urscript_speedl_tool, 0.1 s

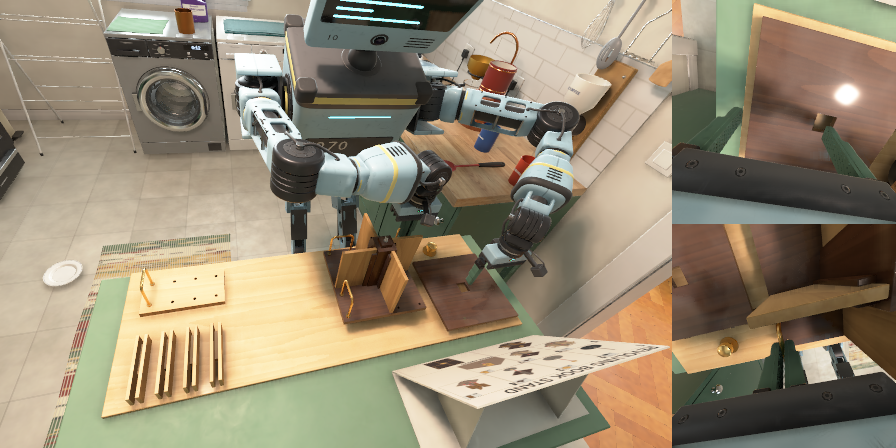R 266 599 597, 0 100 0, -97 0 -25, 5. L 518 677 534, 0 100 0, -97 0 -25, 104. Base. Camera 749, 9 70 71, 99 -13 0

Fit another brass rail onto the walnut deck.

speedl(in_tool([0.005, 0.006, 0.021, 0.00, 0.00, 0.00]), a=5) # right
rq_move(255) # right
speedl(in_tool([0.000, 0.000, 0.000, 0.00, 0.00, 0.00]), a=5) # left
rq_move(14) # left
set_base([0.000, 0.000, 0.00])
